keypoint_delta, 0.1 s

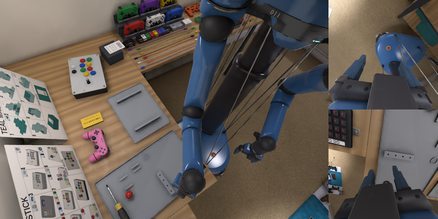R 144 844 73, -1 100 0, -84 -1 55, 51. L 549 1012 262, 0 100 0, -89 0 46, 94. Base. Camera 1734, 7 88 47, 100 -8 0

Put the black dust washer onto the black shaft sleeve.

R558502499501499500501500500 L500500500 B500500500
